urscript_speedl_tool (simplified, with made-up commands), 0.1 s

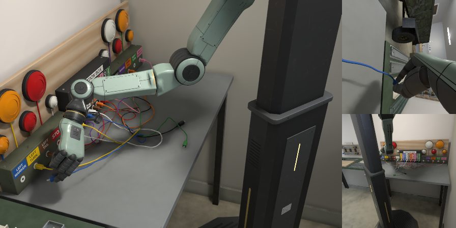R -353 780 898, -58 77 -27, 42 0 -91, 0, tips 20 44 149, 21 70 150, 8 54 76, -13 51 68. Base. Camera 880, -1 54 84, 100 1 0

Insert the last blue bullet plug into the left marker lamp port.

speedl(in_tool([-0.091, 0.058, 0.061, 0.05, 0.01, 0.06]), a=5)
rq_move(255)
set_thumb([0.000, 0.000, 0.000])
set_index([0.000, 0.000, 0.000])
set_middle([0.000, 0.000, 0.000])
set_ring([0.000, 0.000, 0.000])
set_base([0.000, 0.000, 0.00])
